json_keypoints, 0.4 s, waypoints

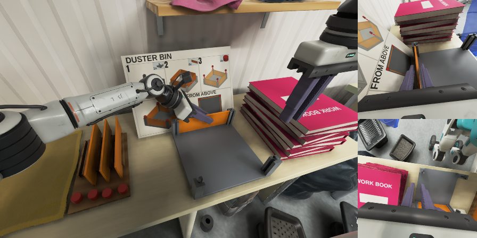R 343 -361 203, 0 0 -100, -2 100 0, 20. L 528 -239 63, 1 -77 -64, -100 -2 0, 20. Base. Head -15 42. Camera 151 -22 437, 72 -19 -67, -26 -97 0
{"right": {"points": [342.4, -361.4, 323.1, 343.0, -381.3, 203.1, 342.3, -340.9, 203.2]}, "left": {"points": [526.4, -147.0, 140.1, 507.7, -239.1, 62.8, 548.0, -238.5, 62.8]}, "base": [0.0, 0.0, 0.000], "head": [-0.263, 0.734]}

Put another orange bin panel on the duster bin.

{"right": {"points": [342.2, -361.1, 323.4, 342.8, -381.0, 203.4, 342.1, -340.7, 203.4]}, "left": {"points": [520.8, -127.7, 194.7, 505.4, -219.7, 116.6, 545.6, -217.3, 116.2]}, "base": [-0.1, -0.1, 0.000]}
